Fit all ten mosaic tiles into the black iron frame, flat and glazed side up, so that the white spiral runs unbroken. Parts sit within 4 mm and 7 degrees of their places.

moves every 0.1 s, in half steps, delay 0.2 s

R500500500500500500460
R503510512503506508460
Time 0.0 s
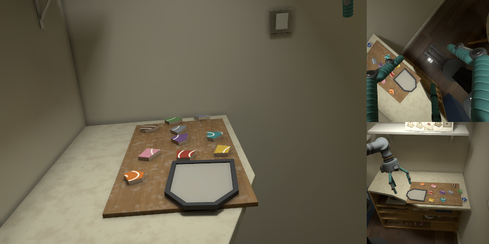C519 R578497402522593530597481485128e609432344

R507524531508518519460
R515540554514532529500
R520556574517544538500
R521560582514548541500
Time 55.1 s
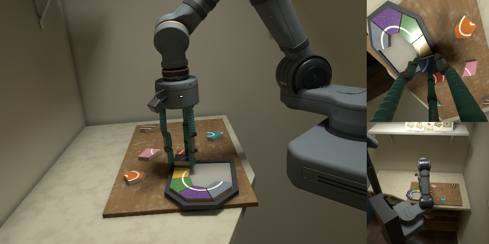C519 R493582428500600500402500481050e541475438

R500502500
R500506500
R500508500
R500508500
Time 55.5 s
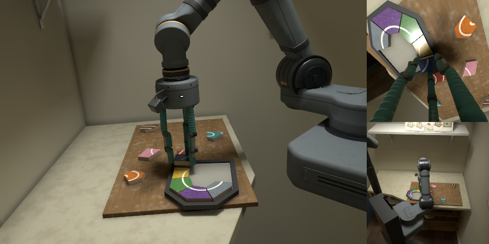C519 R493582428500600500402500481050e540475438

R500508500
R500508500
R500508500
R500508500
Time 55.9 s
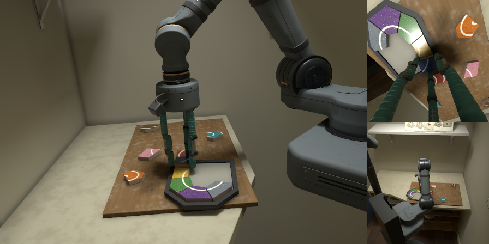C519 R493584428500600500402500482050e539476438

R500508500
R500508500502500500510
R500506500500500500504
R500502500500500500500
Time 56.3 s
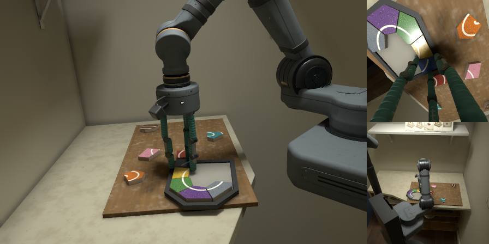C519 R493586428500600500402500482050e538476438

hold
hold
hold
R500484500
R500468502500498502513
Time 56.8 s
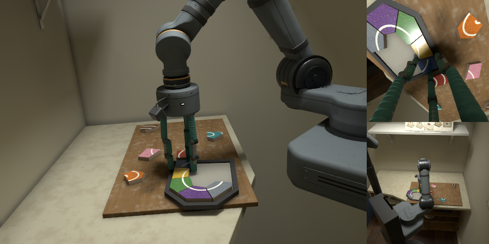C519 R493586428500600500402500482054e538476438

R498468504503484508500
R497478508507466517500
R497482514510444519500
R498482520513428517500
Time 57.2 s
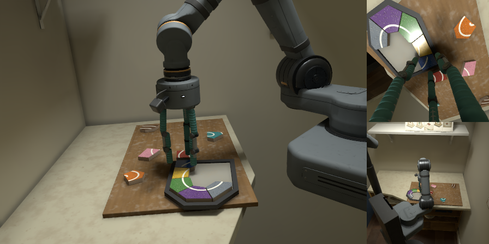C519 R492581429495600502404496473064e545473439

R498484522515422509500
R498488524516422503500
R498492524516422501500
R498494528518420500500
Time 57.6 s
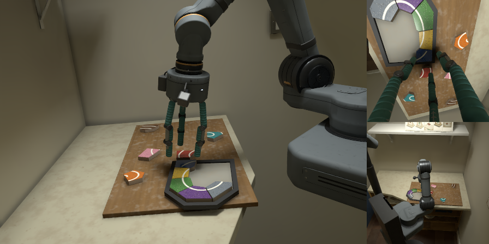C519 R492577433483598505432492427067e552471441

R498494528518422498500
R498496528518422498500
R500498528518422498500
R500500526520422496500
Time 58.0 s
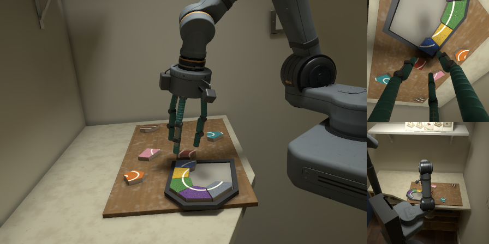C519 R491576439479598507484504401067e555471443

R500504526519422494500
R500506526515424489500
R500508522510430481500
R503510516502440474500
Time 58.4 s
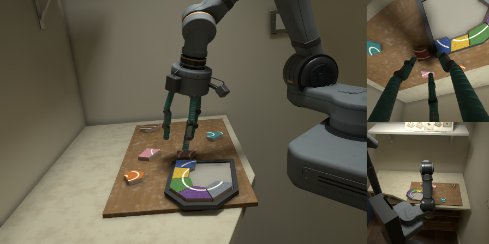C519 R491576445478597508542517411067e555471446

R501510506494456471500
R502506502492472473500
R502504500495486484500
R502502500499496494500
